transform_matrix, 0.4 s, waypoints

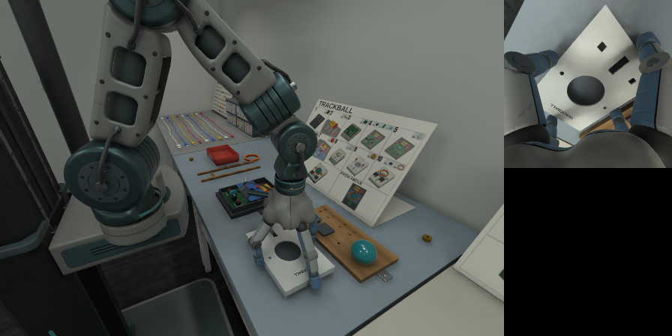R 347 -257 829, 0 0 -100, 100 2 0, 118, tips 0 -68 157, 97 0 155, 0 69 157, -99 0 155. Base. Camera 122 -572 1224, 37 81 -45, 90 -43 -2
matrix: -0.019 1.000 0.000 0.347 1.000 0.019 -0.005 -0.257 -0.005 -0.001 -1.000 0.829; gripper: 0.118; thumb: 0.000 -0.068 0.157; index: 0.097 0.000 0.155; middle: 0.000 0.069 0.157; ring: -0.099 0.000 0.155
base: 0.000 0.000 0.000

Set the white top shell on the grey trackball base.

matrix: -0.019 1.000 -0.001 0.348 1.000 0.019 -0.005 -0.257 -0.005 -0.001 -1.000 0.831; gripper: 0.104; thumb: 0.000 -0.054 0.157; index: 0.097 0.000 0.156; middle: 0.000 0.046 0.156; ring: -0.097 0.000 0.156
